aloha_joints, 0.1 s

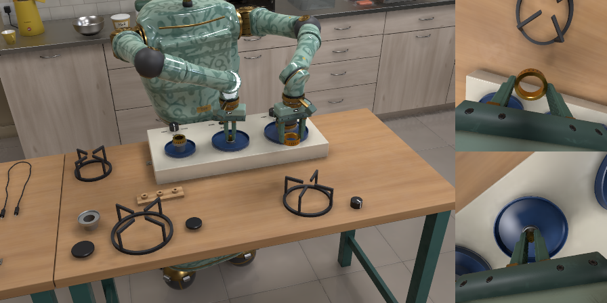R joints 105 6 -116 106 -109 76 -73, 363 12 85, 0 -1 -100, -51 -86 1, 13. L joints 105 19 -110 68 133 -93 67, 576 131 159, 0 -1 -100, -11 -99 1, 58. Torso joints 354. Base. Camera 1706 -597 947, -77 34 -53, 43 90 -4
[1.838, 0.333, -1.919, 1.193, 2.317, -1.615, 1.175, 0.52, 1.834, 0.104, -2.018, 1.855, -1.901, 1.320, -1.276, 0.12, 0.354, 0.000, 0.000, 0.000]

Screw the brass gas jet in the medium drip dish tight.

[1.839, 0.332, -1.919, 1.193, 2.317, -1.616, 1.177, 0.42, 1.801, 0.120, -1.984, 1.859, -1.952, 1.375, -0.810, 0.00, 0.354, 0.000, 0.000, 0.000]
